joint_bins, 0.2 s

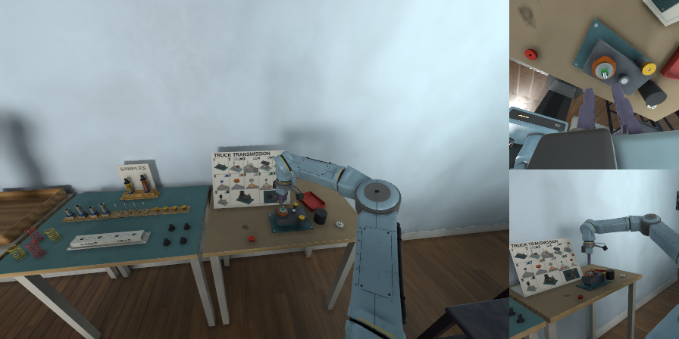R joints 38 64 78 81 -93 100 -36, 648 -18 951, 0 1 -100, 69 -72 0, 24. Torso joints 476. Camera 30 174 1488, 86 -10 -51, -11 -99 0

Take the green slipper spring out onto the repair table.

129 136 125 130 122 123 141 84 128
